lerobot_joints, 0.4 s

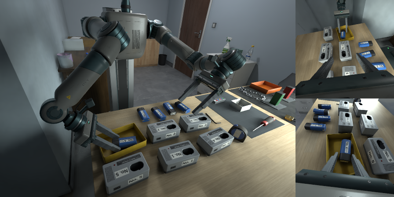R joints 93 -5 127 77 102 91 -150, 688 -307 801, 18 66 -73, 96 -27 0, 55. L joints 66 13 -40 60 -95 93 -62, 742 10 935, -10 -67 -73, -99 15 0, 94. Torso joints 662. Camera 1075 -406 1258, -73 45 -52, 49 87 6
{"right_j1.pos": 92.9, "right_j2.pos": -4.8, "right_j3.pos": 127.0, "right_j4.pos": 77.2, "right_j5.pos": 102.4, "right_j6.pos": 91.5, "right_j7.pos": -149.9, "right_grip.pos": 43, "left_j1.pos": 66.1, "left_j2.pos": 12.9, "left_j3.pos": -40.4, "left_j4.pos": 60.3, "left_j5.pos": -95.1, "left_j6.pos": 92.8, "left_j7.pos": -62.2, "left_grip.pos": 73, "t1.pos": 662.4}

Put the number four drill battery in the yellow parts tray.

{"right_j1.pos": 93.8, "right_j2.pos": -5.0, "right_j3.pos": 126.6, "right_j4.pos": 78.0, "right_j5.pos": 101.9, "right_j6.pos": 92.0, "right_j7.pos": -149.7, "right_grip.pos": 43, "left_j1.pos": 66.1, "left_j2.pos": 13.0, "left_j3.pos": -40.3, "left_j4.pos": 60.4, "left_j5.pos": -95.1, "left_j6.pos": 92.8, "left_j7.pos": -62.1, "left_grip.pos": 73, "t1.pos": 662.5}
